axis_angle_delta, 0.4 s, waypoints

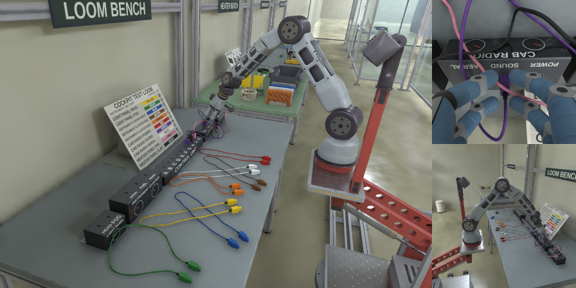R 922 -145 95, 46 0 -89, 0 100 0, 11, tips 18 -14 147, 18 14 146, -18 14 146, -18 -14 147. Base. Camera 420 1260 679, 28 -86 -44, -94 -33 4

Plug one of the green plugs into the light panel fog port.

position: -9.3 7.5 8.6; rotation: -0.01 1.00 0.00 22.6; gripper: 1.2; thumb: 0.0 0.0 0.0; index: 0.0 0.0 0.0; middle: 0.0 0.1 0.0; ring: 0.0 0.0 0.0
